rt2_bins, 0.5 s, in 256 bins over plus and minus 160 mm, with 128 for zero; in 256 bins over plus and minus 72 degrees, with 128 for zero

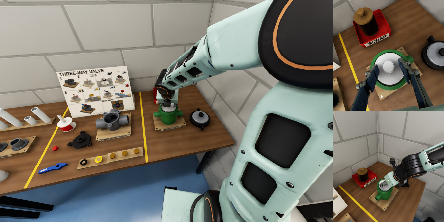R 504 201 155, 53 2 -84, 5 -100 1, 58. Camera 0 146 613, 69 9 -71, 13 -99 0

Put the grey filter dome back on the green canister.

0 130 116 147 128 129 123 148
